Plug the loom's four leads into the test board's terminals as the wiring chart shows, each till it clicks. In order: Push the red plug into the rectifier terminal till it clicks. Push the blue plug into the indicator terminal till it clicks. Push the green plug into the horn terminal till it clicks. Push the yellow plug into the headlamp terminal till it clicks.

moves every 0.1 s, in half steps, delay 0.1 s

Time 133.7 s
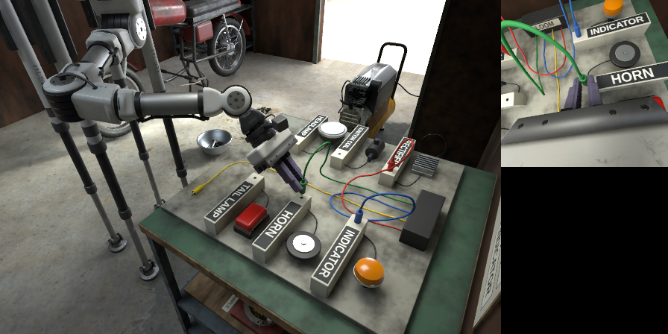C537 R524620381557571458441500420012e400573411

R500514500
R500516500
R500518500
R500522500
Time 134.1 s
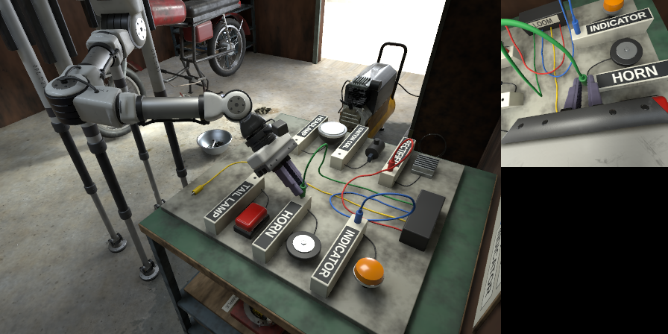C537 R523622381557570457440500420012e400575412

R500528500
R500534500
R502536499
R502536499
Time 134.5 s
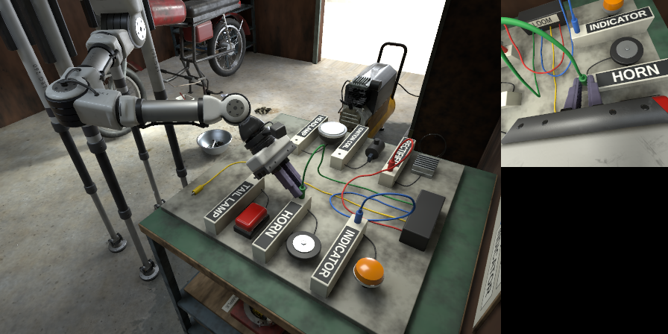C537 R523624381558569457441500420013e399576412

hold
R502532499
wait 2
R502522499
R502512499
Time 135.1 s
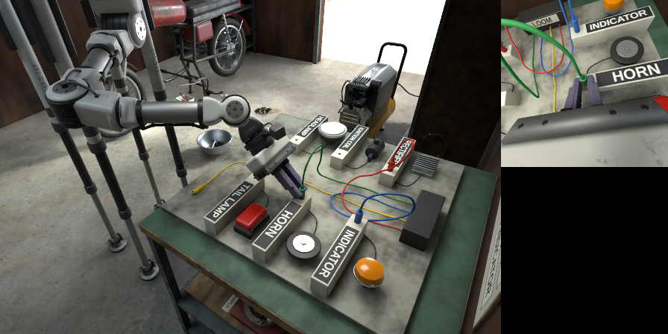C537 R523624381559568457441500420012e399577412

R502504499
R502496499
hold
hold
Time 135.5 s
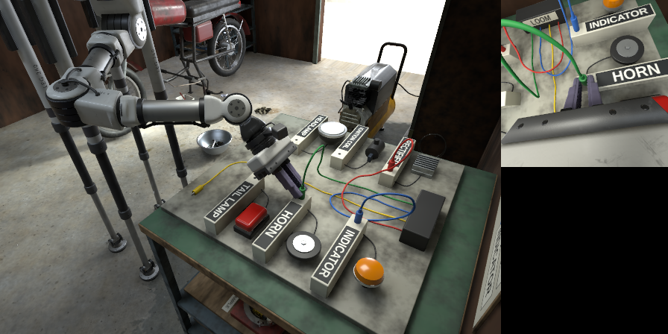C537 R523624381557571458440500420012e400575412

hold
R502496499500500500528
hold
R500498500
hold
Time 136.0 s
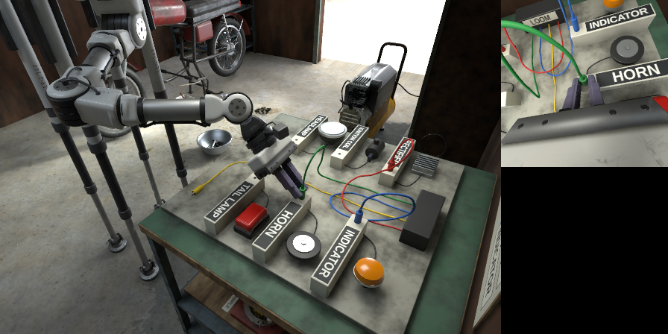C537 R524623381557571458440500420030e400575412

hold
hold
R500500500
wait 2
R493488506501496502500
R484474510504492507500
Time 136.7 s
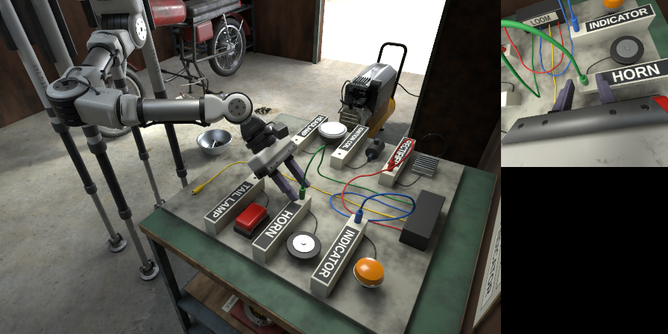C537 R523623381557571458440500420040e400575412

R469454517510482516500
R456442520515472525500
R442438524517464533500
R434442526517458539500
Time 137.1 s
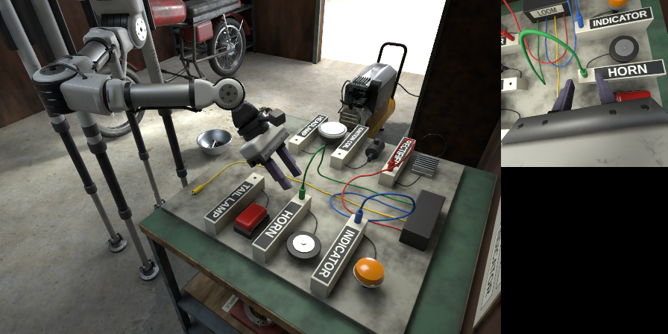C537 R516613385552581472454499411040e395561411

R432452524516454543500
R432464524514452544500
R433476522510452545500
R433484520504454546500
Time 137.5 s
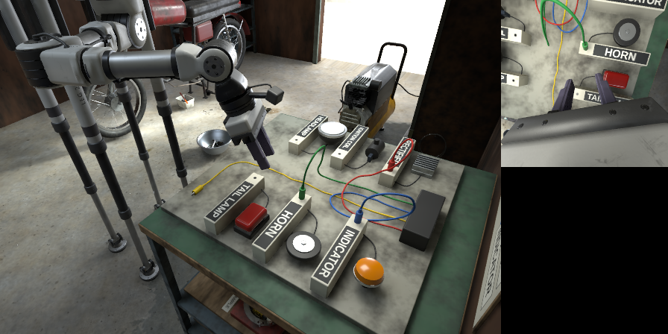C537 R502604390530595495485499401040e396550411

R430490519500454548500
R430496517496454549500
R432504516492454548500
R432510516490454546500
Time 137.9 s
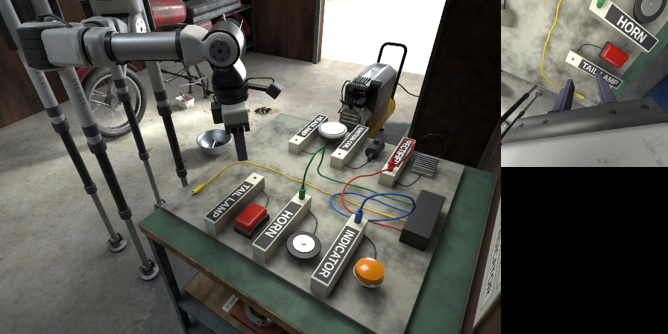C537 R488602394498600498518499402040e401542412

R432514518485454545500
R434520518482454542500
R436528517480454541500
R438534515475456540500
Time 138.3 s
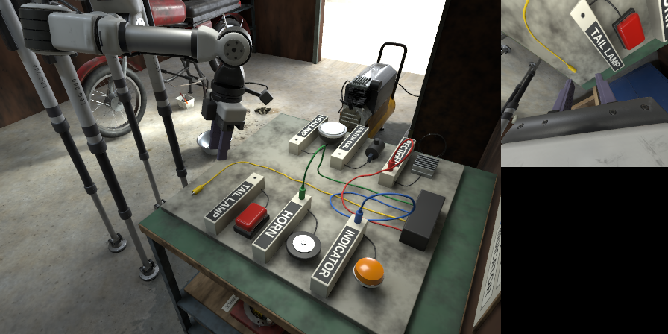C537 R474606398470594482550499414040e403536414

R444542515474458534500
R454548512475460530500
R465550509477468523500
R477548506482474517500
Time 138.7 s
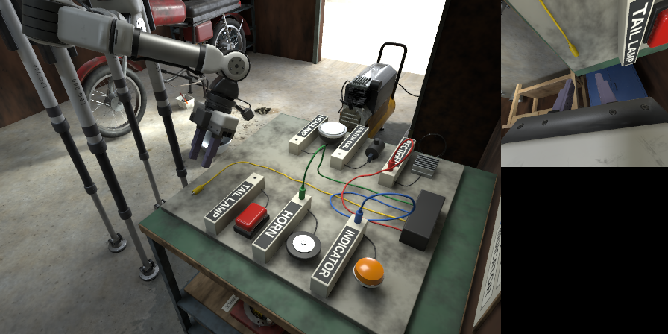C537 R463615400458579454574500433040e406534415

R487540506488482509500
R495530503493490506500
R498516501497496503500
hold
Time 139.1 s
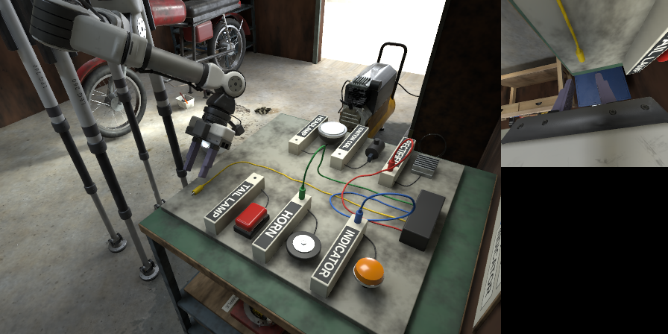C537 R461623401459571443581500442040e409536414

hold
hold
R502512499500502500500
R502526499
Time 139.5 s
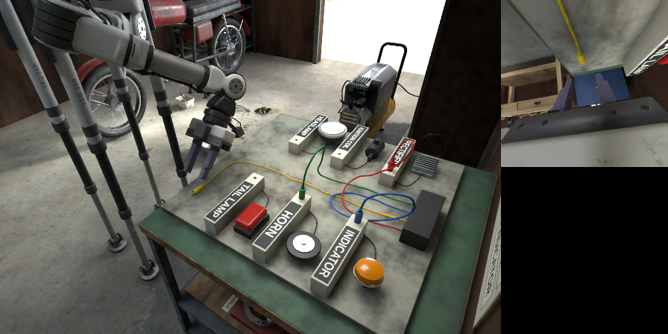C537 R461624401459571443581500441040e409537414

R502542501498504501500e512536493
R501550502
R500544500500502500500
R500528500
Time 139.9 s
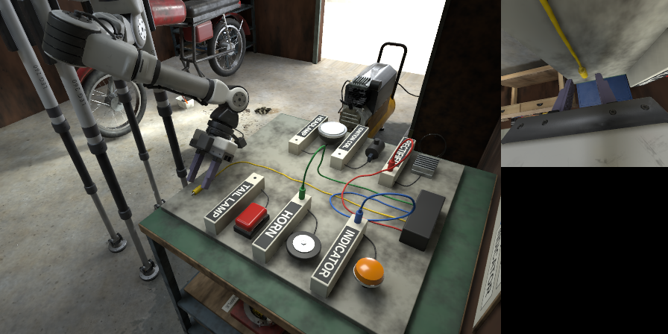C537 R461633401457571443580500440040e412544413

R500514500
hold
hold
R500500500500500500460
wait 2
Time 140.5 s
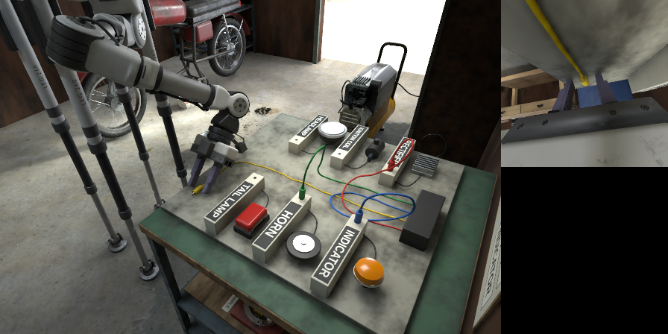C537 R461635401457571444580500439040e412545412

hold
hold
hold
hold
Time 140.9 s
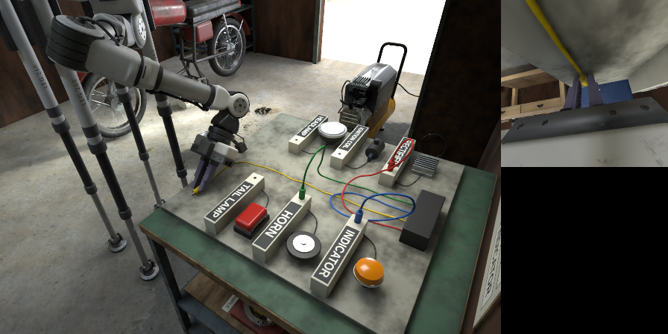C537 R461635401457571444580500439013e412545412

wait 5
R501498502
hold
hold
hold
R502486499503504497500
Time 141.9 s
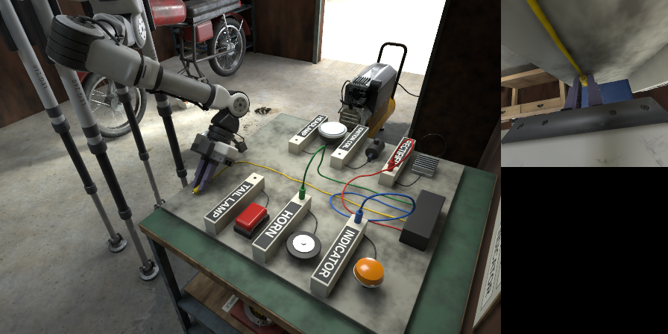C537 R461634401457571444580500439012e413545412

R504468501507506494500
R512444505513512488500
R522426513520520482500
R541416522528530474500
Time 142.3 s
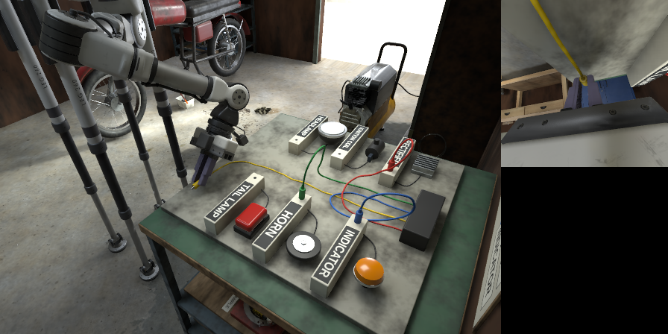C537 R463626402459577452575499434012e407539413

R561416533532534466500
R575426540533536462500e485506498
R582440544530536459500
R587456547528536457500
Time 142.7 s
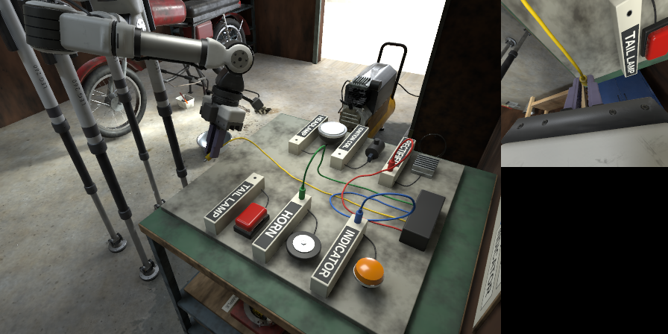C537 R476609410472594480557500418012e403539413

R590464548525536454500
R590472550522538453500
R590480550520538451500
R593490552516536450500
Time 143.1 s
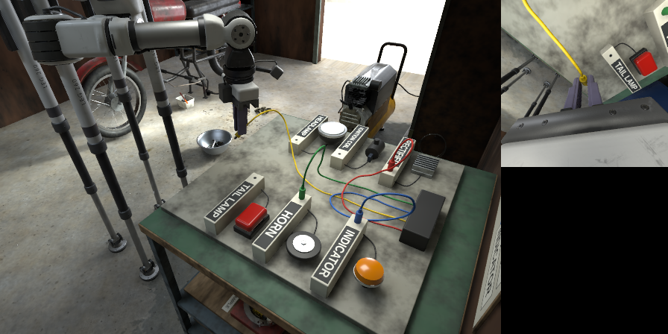C537 R495602420502600501533500406012e403545412

R593498552511536447500
R590506550506538447500
R585514547504538447500
R578526545501534450500e505552497
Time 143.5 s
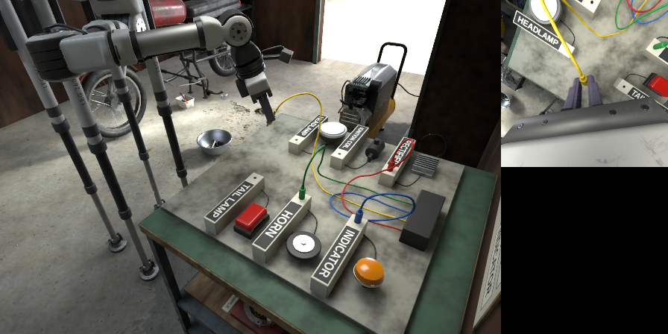C537 R514602430539592502506500400012e402553411

R567534540498530455500e512562497
R550542530496524462500
R533542522496520470500
R518538514497514480500
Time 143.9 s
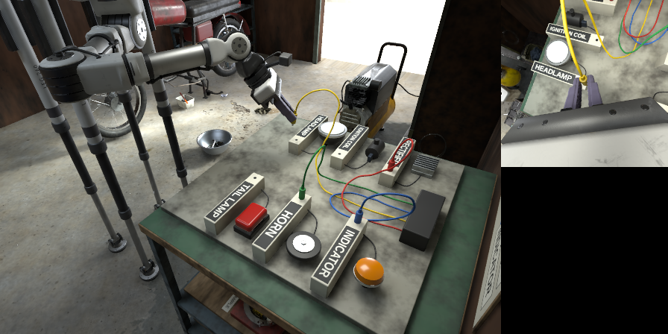C537 R526607436562578492487500401012e404563410

R508528506499508488500
hold
R498506501
hold
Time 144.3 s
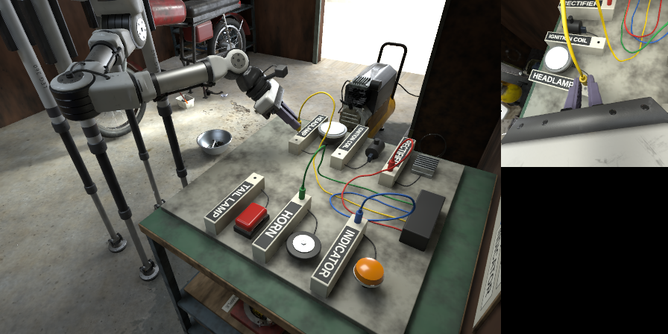C537 R528614438569571487480501402012e404572411

hold
hold
hold
R499504502
R499510504
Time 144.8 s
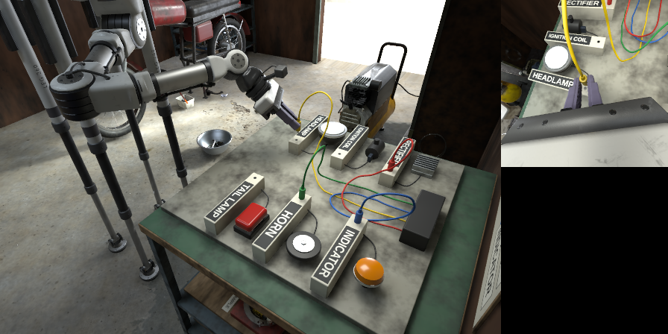C537 R528614438569571487480501402012e404572411

R498516509
R498520509
R498520507499500498500
R499520504
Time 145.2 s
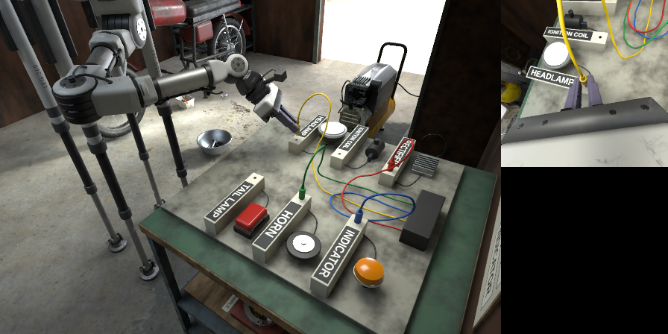C537 R528618440569571486480501402012e404575412

R499516502
R500514500
R500512500
R500514500e500500500
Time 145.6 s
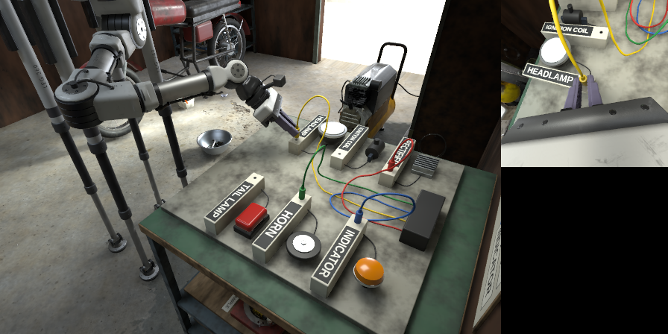C537 R528621440570570486480501402012e404577412

R500516500
R500520500
R502524499
R502528499
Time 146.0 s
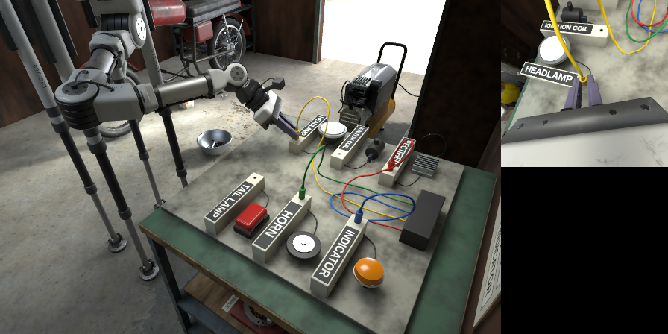C537 R527622440570570486480500402012e403578412

R502526499
R502526499
hold
hold
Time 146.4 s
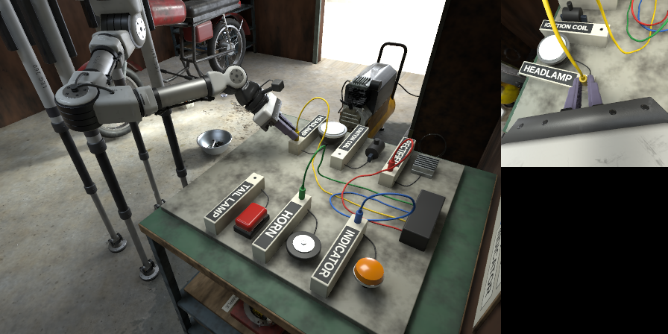C537 R527623440571569486481500402012e403579412

R502518499
R502512499
R502504499
R502498499
hold
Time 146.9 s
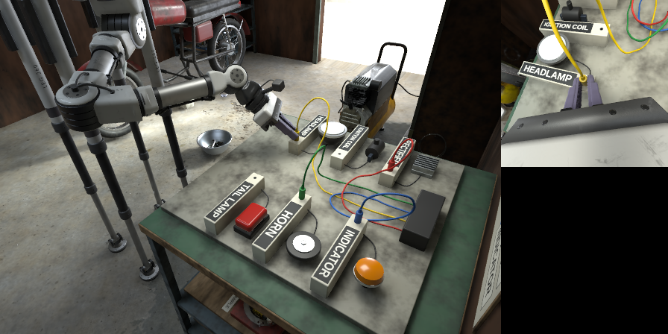C537 R527623440570570486480500402012e403579412

R500496500
hold
hold
R500498500500500500528
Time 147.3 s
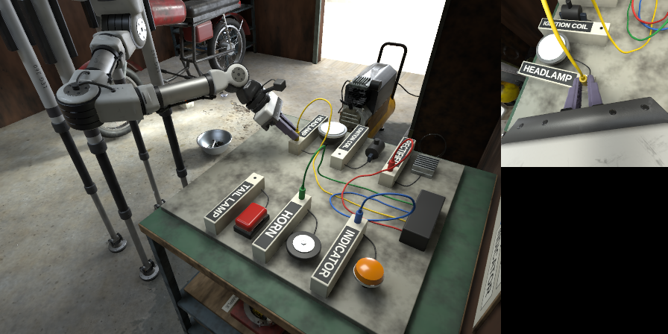C537 R528623440569571486480501402012e404578412

R500500500
hold
hold
R500502500
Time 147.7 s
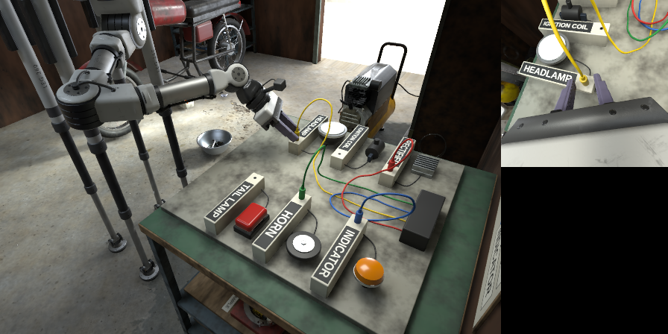C537 R528623440569571486480501402040e404578412

hold
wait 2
R494492502
R486480502
R474462505
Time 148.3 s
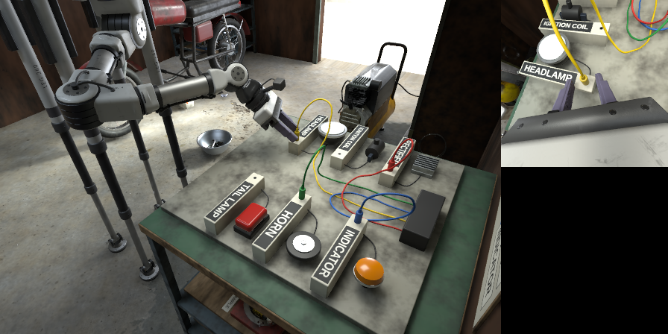C537 R526621441569571486480501402040e403577412

R465448507
R455434508e462450496
R447422510e454444498
R447422510498500501500e452448500
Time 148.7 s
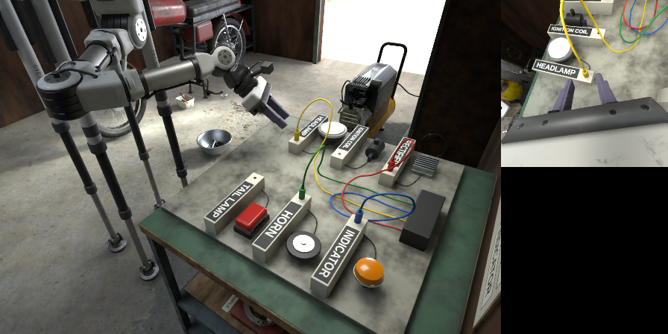C537 R517608442570571486480501402040e395568411

R453430509e457456503
R463442508e468462503
R469454506
R478468504
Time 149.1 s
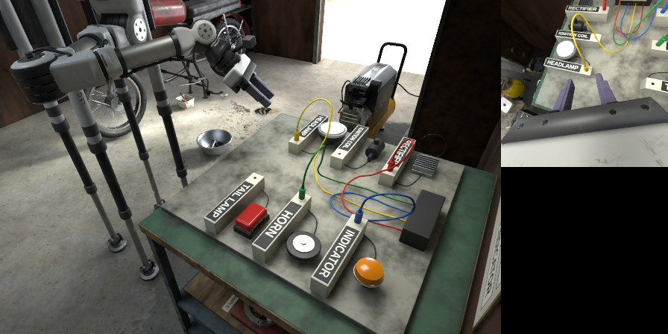C537 R509595444569571486480500402040e387560412

R486480502
hold
R500498500
hold
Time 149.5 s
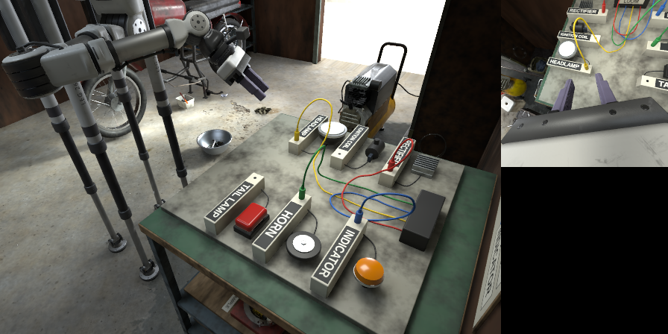C537 R507592444569571486480500402040e385558412

R500500500
hold
hold
hold
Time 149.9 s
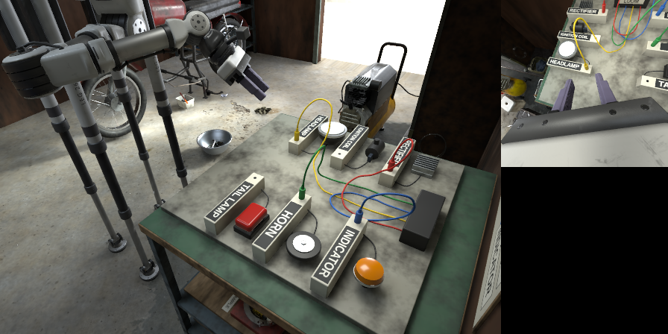C537 R507592444569571486480500402040e385558412

hold
hold
hold
hold
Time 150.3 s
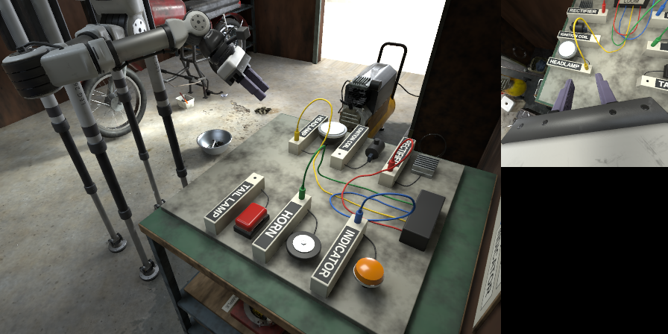C537 R507592444569571486480500402040e385558412

done
